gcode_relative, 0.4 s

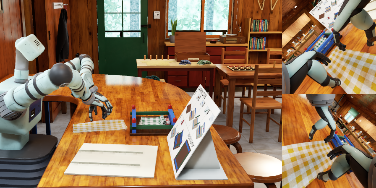R 427 26 1065, -2 9 -100, 81 59 3, 54, tips 13 6 104, 18 73 105, 3 73 105. L 438 123 1062, 3 -9 -100, -99 16 -4, 54, tips 13 -6 104, 18 -73 105, 3 -73 105. Base. Camera 695 -1695 1626, -3 97 -24, 100 3 0

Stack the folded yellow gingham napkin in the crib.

T1 G91 G1 X11.7 Y11.8 Z-16.9 A0.1 B0.1 C-6.8 S54.0
T2 G91 G1 X-12.9 Y1.2 Z-14.2 A-0.4 B-0.2 C7.2 S54.8
